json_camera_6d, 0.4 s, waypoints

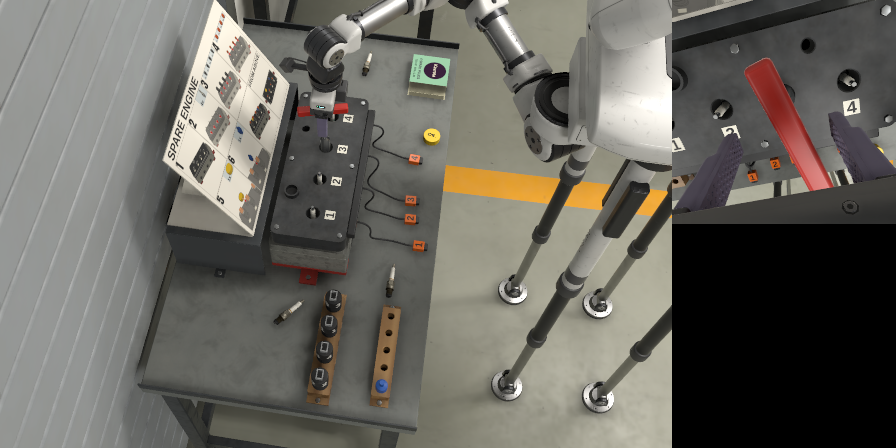R -22 -233 1734, -1 48 88, 16 -87 48, 74. Base. Camera 1681, 0 -48 -87
{"arm": {"position": [-0.022, -0.233, 1.734], "rotation": [-0.987, -0.143, 0.071, 0.160, -0.865, 0.475], "gripper": 0.074}, "base": [0.000, 0.000, 0.000]}

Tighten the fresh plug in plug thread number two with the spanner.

{"arm": {"position": [-0.022, -0.233, 1.734], "rotation": [-0.987, -0.142, 0.073, 0.159, -0.864, 0.478], "gripper": 0.012}, "base": [0.000, 0.000, 0.000]}
